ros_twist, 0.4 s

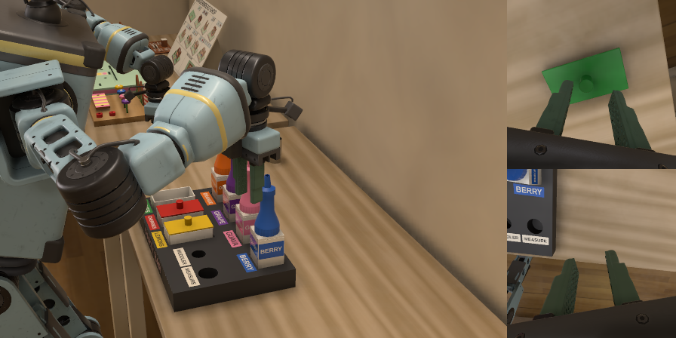R 348 -434 293, 0 0 -100, 34 -94 0, 31. L 360 393 58, 0 1 -100, 56 83 1, 40. Base. Camera 21 -1417 829, 29 85 -43, 95 -33 -1

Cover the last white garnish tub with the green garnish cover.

right_twist: {linear: {x: 0.000, y: 0.000, z: 0.000}, angular: {x: 0.00, y: 0.00, z: 0.00}}
right_gripper: {position: 0.031}
left_twist: {linear: {x: -0.001, y: -0.016, z: -0.071}, angular: {x: 0.00, y: 0.00, z: 0.00}}
left_gripper: {position: 0.040}
cmd_vel: {linear: {x: 0.000, y: 0.000}, angular: {z: 0.000}}
